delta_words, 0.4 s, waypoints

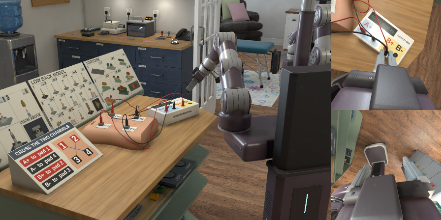R 614 546 1826, 0 100 0, 97 0 24, 94. L 133 622 2005, -55 81 22, 36 0 93, 12. Base. Camera 1600, 0 35 94, 100 0 0

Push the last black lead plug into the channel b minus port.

R right 0 L right 15 down 37 away 50 tipaway 5 cw 11 tipleft 11 close 12 B500500500
